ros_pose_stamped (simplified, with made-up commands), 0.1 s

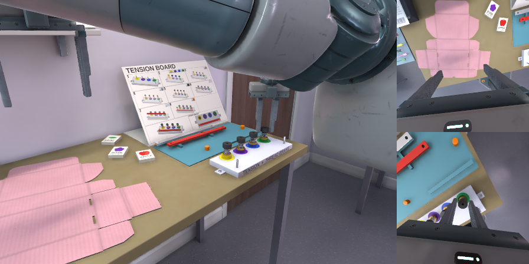R 457 -184 64, 0 0 -100, -59 -81 0, 37. L 471 473 271, 0 0 -100, 0 -100 0, 128. Base. Camera -106 539 380, 75 -56 -35, -60 -80 0
right_pose: {position: {x: 0.4574, y: -0.1837, z: 0.0636}, orientation: {x: -0.951, y: 0.309, z: -0.002, w: 0.001}}
right_gripper: {position: 0.0367}
left_pose: {position: {x: 0.4710, y: 0.4733, z: 0.2710}, orientation: {x: 1.000, y: 0.000, z: -0.001, w: 0.001}}
left_gripper: {position: 0.1280}
base: {forward: 0.0000, left: 0.0000, turn_left: 0.000}

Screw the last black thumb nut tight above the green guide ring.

right_pose: {position: {x: 0.4571, y: -0.1837, z: 0.0634}, orientation: {x: -1.000, y: -0.005, z: -0.001, w: 0.001}}
left_pose: {position: {x: 0.4708, y: 0.4731, z: 0.2708}, orientation: {x: 1.000, y: 0.000, z: 0.000, w: 0.000}}
